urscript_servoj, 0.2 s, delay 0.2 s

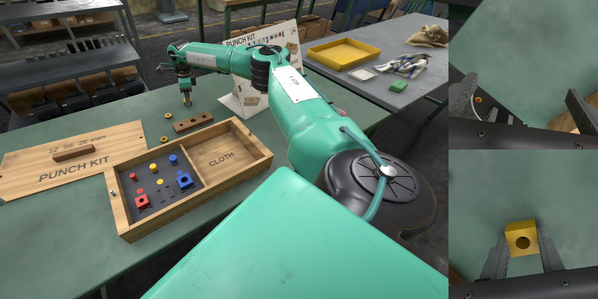R joints 87 40 -96 51 -86 83 -47, 756 -442 819, -1 1 -100, 85 -53 -1, 34. L joints 92 47 -79 114 97 -101 91, 518 205 978, -1 0 -100, 40 -92 0, 110. Torso joints 539. Base. Head -44 49. Camera 113 -54 1327, 47 -45 -75, -69 -73 0
servoj([1.5163, 0.6960, -1.6744, 0.8832, -1.5088, 1.4405, -0.8258]) # right
rq_move(177) # right
servoj([1.6094, 0.8275, -1.3716, 1.9827, 1.6896, -1.7692, 1.5798]) # left
rq_move(0) # left
set_torso([0.539])
set_base([0.000, 0.000, 0.0000])
set_head([-0.7593, 0.8511])

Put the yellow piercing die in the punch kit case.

servoj([1.5350, 0.7090, -1.6718, 0.9104, -1.5093, 1.4600, -0.8117]) # right
rq_move(201) # right
servoj([1.6095, 0.8283, -1.3713, 1.9840, 1.6898, -1.7691, 1.5802]) # left
set_base([0.000, 0.000, 0.0002])
set_head([-0.7571, 0.8497])
